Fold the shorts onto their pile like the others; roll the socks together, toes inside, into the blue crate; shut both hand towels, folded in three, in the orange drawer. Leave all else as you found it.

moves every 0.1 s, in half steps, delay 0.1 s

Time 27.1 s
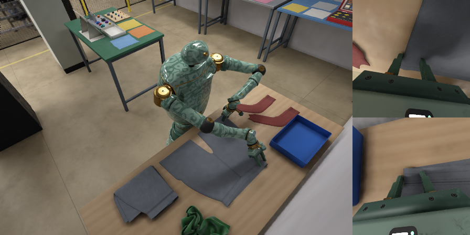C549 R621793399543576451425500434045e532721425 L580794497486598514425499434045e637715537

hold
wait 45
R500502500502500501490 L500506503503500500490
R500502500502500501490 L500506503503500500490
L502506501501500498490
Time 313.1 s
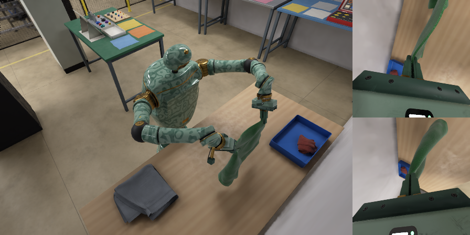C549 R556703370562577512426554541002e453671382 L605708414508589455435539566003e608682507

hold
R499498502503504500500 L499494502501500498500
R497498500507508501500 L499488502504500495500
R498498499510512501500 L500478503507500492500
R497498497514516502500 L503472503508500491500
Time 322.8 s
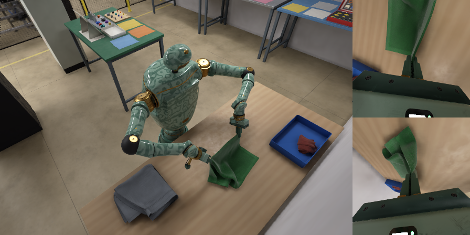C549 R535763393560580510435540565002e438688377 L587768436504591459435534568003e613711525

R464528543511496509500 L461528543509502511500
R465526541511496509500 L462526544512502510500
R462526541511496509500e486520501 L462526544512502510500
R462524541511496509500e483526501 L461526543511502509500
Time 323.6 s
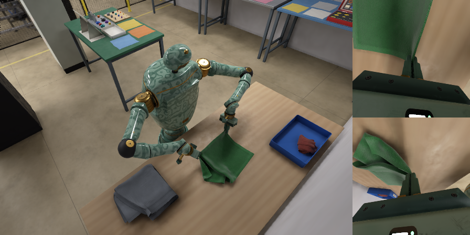C549 R520774410547585526427520565002e432695377 L571779455490596474433513573003e613714531

R478506523514494512500 L475506526515502513500
R484504515509496508500 L483504520511502509500
R492502509
hold
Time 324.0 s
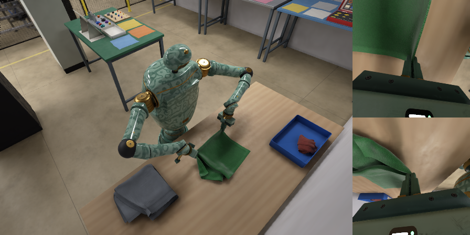C549 R516775414540585534424509564002e432695377 L567781460482597483434501575003e613715531

R499498502502500501500 L499500502502500501500
hold
hold
L500498500
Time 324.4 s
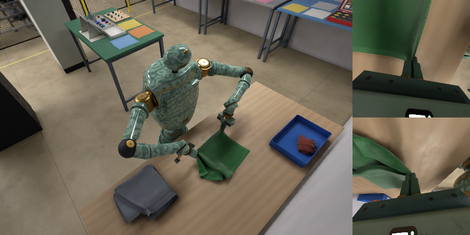C549 R515775415539585535424509564002e432695377 L567781460481597483434500575003e613715530

hold
E500509
E500532
E500559
E500575
E500569
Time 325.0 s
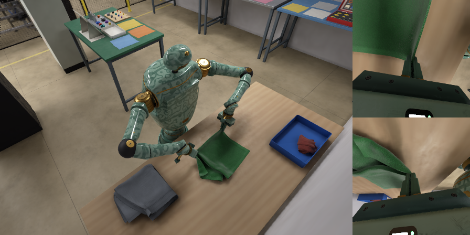C549 R515775415539585535424509564002e432695377 L567781460481597483434500575003e613715530

E500545
hold
hold
hold
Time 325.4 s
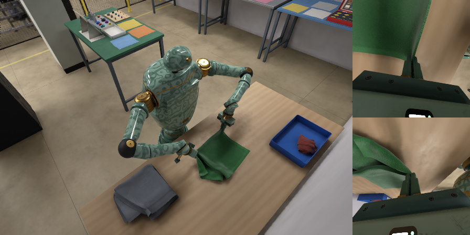C549 R515775415539585535424509564002e432695377 L567781460481597483434500575003e613715530

hold
hold
hold
R497502503497500500500 L496502505498500499500
R493508508494500500500 L495504506497500495500
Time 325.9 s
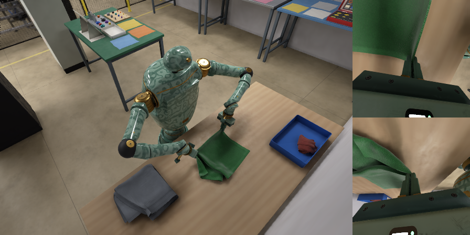C549 R515775414539585535424509564002e432695377 L567781460482597483434500575003e613715530

R490512512490500499500 L492508509493498489500
R488516514489498498500e497514500 L490512512492498488500
R487520515486498498500e492528501 L488514514489498485500
R486522517484500497500e485542503 L488516514487498484500
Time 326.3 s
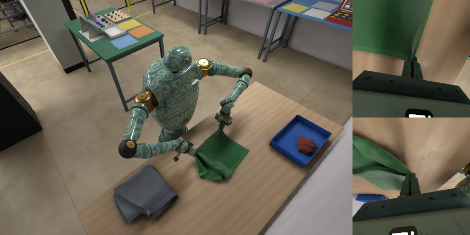C549 R513778417540587529424514563002e432697377 L565783462489597478433509574003e612716531

R489520519487500497500e471570509 L490514512489498485500
R493516518490498497500e459598520 L491512511489498488500
R492514512490498497500e453612533 L492510506491498489500
R491516511487500497500e457616544 L493512508493498489500
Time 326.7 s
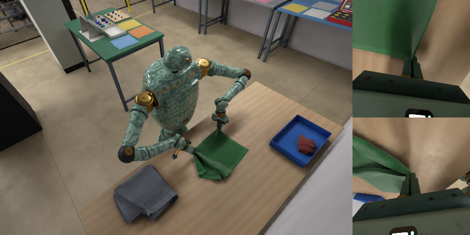C549 R511782420541589520423521561002e427711380 L563787464500595470434522571003e611720533

R491518511486500498500e463612553 L492512509495498490500
R491520511486500498500e473598556 L492512509495498490500
R491522511486498498500e480582554 L492514509495500490500
R491520511486500498500e485566551 L493512508495500490500
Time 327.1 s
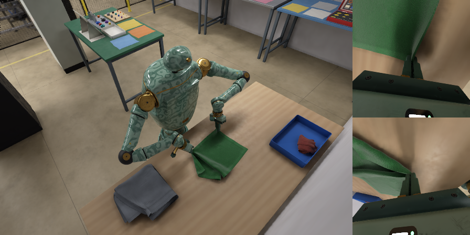C549 R509787422542590511423528558002e419734390 L561789466507594467435529570003e610724533

R492516509489500501500e491544535 L496510505497498492500
R496510507492500501500 L497508503497498495500
R499506504
hold
